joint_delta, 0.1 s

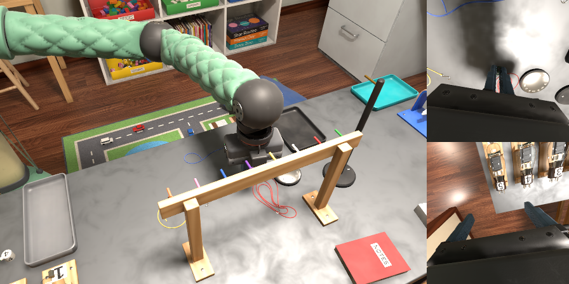R joints 86 11 -60 74 77 -116 58, 885 53 178, 0 0 -100, 0 100 0, 110. L joints 35 76 -19 84 76 -105 -15, 669 823 14, 0 0 -100, 22 98 0, 9. Torso joints 456. Camera 1037 585 586, -63 26 -73, 40 92 -1

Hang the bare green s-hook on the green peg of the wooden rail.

L497501500502502502496498
